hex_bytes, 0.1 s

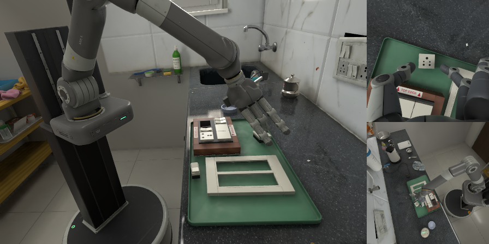R 227 369 650, 44 90 3, 20 -7 -98, 61, tips 0 -43 176, 30 122 159, 0 41 178, -30 123 159. Base. Camera 444, -4 46 88, 100 9 0

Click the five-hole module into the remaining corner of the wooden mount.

7E37F287880080080099F800800800800800800800800800800800800800800800
